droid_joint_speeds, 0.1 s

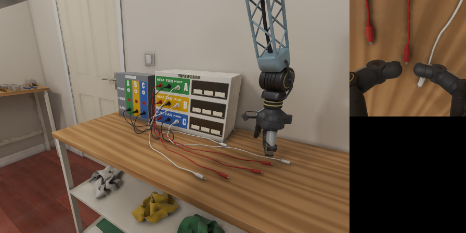R joints 19 77 -8 76 9 25 -41, 738 -330 880, 1 -8 -100, 98 21 -1, 16, tips 0 -21 158, 30 121 160, 0 19 160, -30 125 157. Torso joints 836. Camera 39 -326 1222, 81 49 -33, 53 -85 3

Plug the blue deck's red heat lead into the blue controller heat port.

[0.09, 0.24, 0.10, -0.21, -0.09, -0.03, -0.18, 0.89, 0.000, 0.000, 0.000, 0.000, 0.000, 0.000, 0.000, 0.000, 0.000, 0.000, 0.000, 0.000, 0.002]
